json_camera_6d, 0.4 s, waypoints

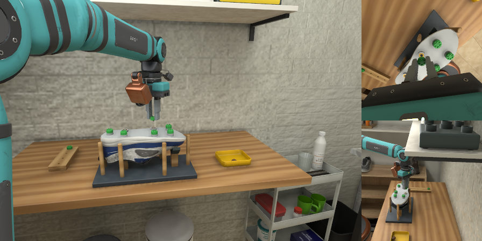R -98 -16 793, 0 96 27, 89 13 -43, 20. Camera 398, 1 -96 -27
{"arm": {"position": [-0.098, -0.016, 0.793], "rotation": [0.450, -0.241, 0.860, 0.893, 0.125, -0.432], "gripper": 0.020}}

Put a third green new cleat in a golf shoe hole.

{"arm": {"position": [-0.099, -0.013, 0.793], "rotation": [0.450, -0.241, 0.860, 0.893, 0.125, -0.432], "gripper": 0.000}}
